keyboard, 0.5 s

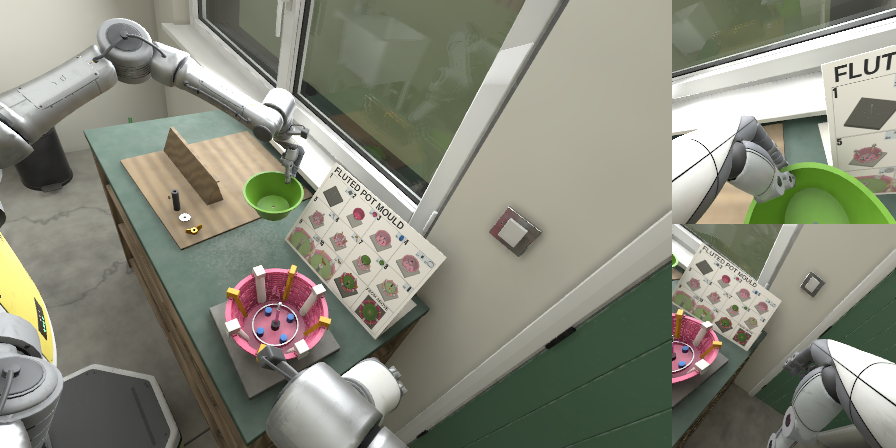R 136 534 171, 0 100 0, 79 0 62, 104, tips 9 -10 133, 25 112 135, 6 113 135, -11 113 131. L 6 683 849, -2 92 -40, -43 -37 -82, 0, tips 17 -44 134, 18 -56 135, 7 -49 68, -11 -47 61. Base. Camera 867, 15 70 70, 98 -22 0

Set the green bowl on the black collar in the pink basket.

L> d32 r24 s131 k1 e18 j1
